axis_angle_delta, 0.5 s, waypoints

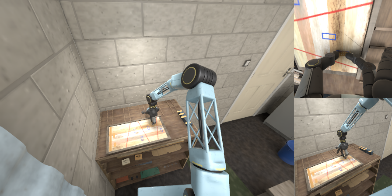R 729 108 49, -9 -2 -100, 97 20 -9, 18, tips 0 -24 176, 30 122 159, 0 18 176, -30 124 158. Base. Camera 26 199 886, 79 -4 -61, -5 -100 0

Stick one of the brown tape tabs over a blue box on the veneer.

position: -0.3 0.0 -0.2; rotation: -0.12 0.98 0.13 0.4; gripper: 4.4; thumb: 0.0 -1.0 0.0; index: 0.0 0.2 -0.2; middle: 0.0 1.8 0.4; ring: 0.0 0.0 0.0
base: 0.0 0.0 0.0
